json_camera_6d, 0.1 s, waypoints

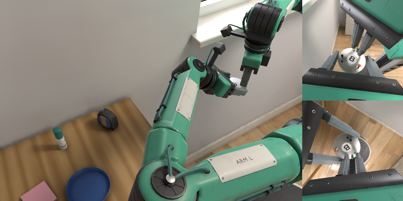R 290 -64 873, 0 69 72, 38 -67 64, 17. L 260 -53 881, 77 8 63, 44 65 -62, 74. Camera 1645, 0 -69 -73
{"right": {"position": [0.290, -0.064, 0.873], "rotation": [-0.926, -0.276, 0.257, 0.377, -0.671, 0.639], "gripper": 0.017}, "left": {"position": [0.260, -0.053, 0.881], "rotation": [0.459, -0.759, -0.462, 0.444, 0.647, -0.620], "gripper": 0.074}}

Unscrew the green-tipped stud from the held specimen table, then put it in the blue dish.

{"right": {"position": [0.290, -0.064, 0.873], "rotation": [-0.587, -0.587, 0.558, 0.810, -0.425, 0.405], "gripper": 0.017}, "left": {"position": [0.259, -0.053, 0.880], "rotation": [0.456, -0.760, -0.463, 0.444, 0.645, -0.622], "gripper": 0.064}}
